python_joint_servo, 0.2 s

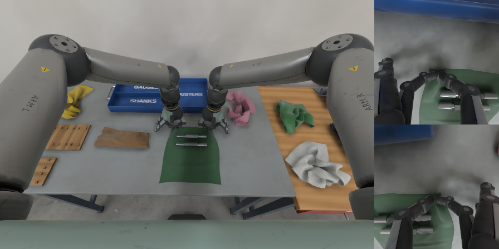R joints 96 15 -127 82 -55 10 -110, 571 -110 16, 0 2 -100, -3 -100 -2, 0, tips 0 -13 142, 23 90 139, 0 4 141, -23 88 140. L joints 95 8 -127 76 -54 14 -110, 578 60 16, -1 -2 -100, -2 -100 2, 0, tips 0 13 142, 23 -90 139, 0 -5 141, -23 -90 139. Torso joints 809. Base. Head 0 54. Camera 129 0 665, 58 0 -81, 0 -100 0
right.servo_j([1.667, 0.263, -2.213, 1.424, -0.952, 0.182, -1.924])
right.gripper.move(0.000)
right.move_thumb(0.000, -0.013, 0.142)
right.move_index(0.023, 0.090, 0.139)
right.move_middle(0.000, 0.004, 0.141)
right.move_ring(-0.023, 0.088, 0.140)
left.servo_j([1.655, 0.132, -2.218, 1.320, -0.946, 0.239, -1.922])
left.gripper.move(0.000)
left.move_thumb(0.000, 0.013, 0.142)
left.move_index(0.023, -0.090, 0.139)
left.move_middle(0.000, -0.005, 0.141)
left.move_ring(-0.023, -0.090, 0.139)
torso.move(0.809)
base.move(0.000, 0.000, 0.000)
head.move(-0.001, 0.949)

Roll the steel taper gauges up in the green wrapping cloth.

right.servo_j([1.665, 0.258, -2.214, 1.418, -0.954, 0.185, -1.925])
right.move_thumb(0.000, -0.004, 0.140)
right.move_index(0.023, 0.088, 0.141)
right.move_middle(0.000, -0.003, 0.139)
right.move_ring(-0.023, 0.082, 0.144)
left.servo_j([1.652, 0.126, -2.219, 1.312, -0.947, 0.240, -1.923])
left.move_thumb(0.000, 0.005, 0.140)
left.move_index(0.023, -0.086, 0.142)
left.move_middle(0.000, 0.001, 0.139)
left.move_ring(-0.023, -0.088, 0.141)
head.move(-0.003, 0.949)
